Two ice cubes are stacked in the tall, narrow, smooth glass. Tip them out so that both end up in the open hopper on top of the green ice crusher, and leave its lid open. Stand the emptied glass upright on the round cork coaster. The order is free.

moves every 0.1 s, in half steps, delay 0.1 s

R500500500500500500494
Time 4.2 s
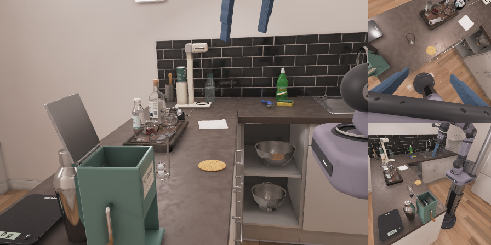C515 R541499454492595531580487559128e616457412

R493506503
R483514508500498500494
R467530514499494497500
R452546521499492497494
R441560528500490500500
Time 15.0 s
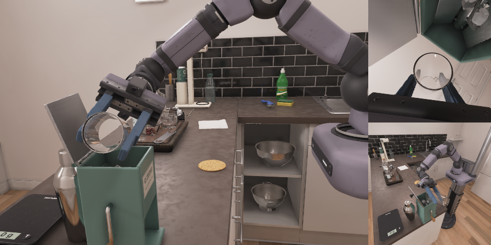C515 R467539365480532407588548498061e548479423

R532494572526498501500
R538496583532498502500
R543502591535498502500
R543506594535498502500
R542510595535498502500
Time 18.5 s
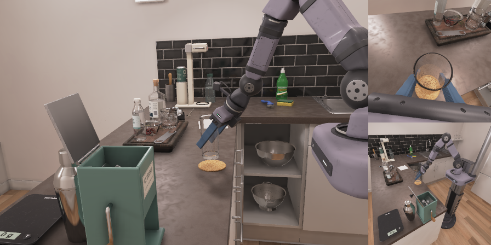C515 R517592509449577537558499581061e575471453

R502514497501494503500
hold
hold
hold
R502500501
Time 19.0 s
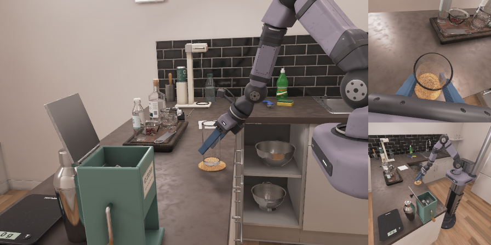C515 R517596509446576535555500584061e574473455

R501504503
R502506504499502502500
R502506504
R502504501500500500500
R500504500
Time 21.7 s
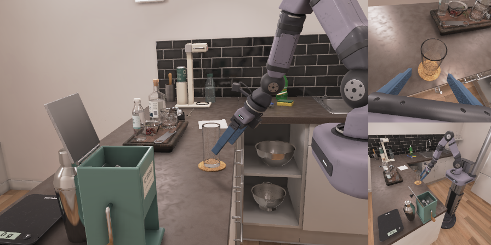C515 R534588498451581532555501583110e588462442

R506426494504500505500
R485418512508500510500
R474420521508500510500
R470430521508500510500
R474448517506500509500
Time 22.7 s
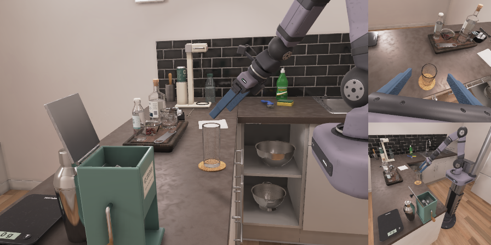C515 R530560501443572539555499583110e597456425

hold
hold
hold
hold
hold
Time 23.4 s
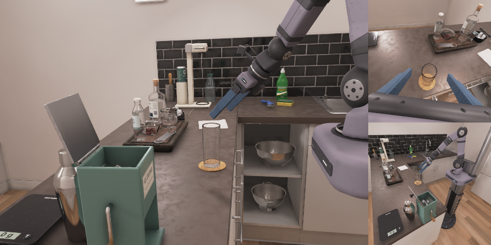C515 R530560501443572539556499583110e597456425

done
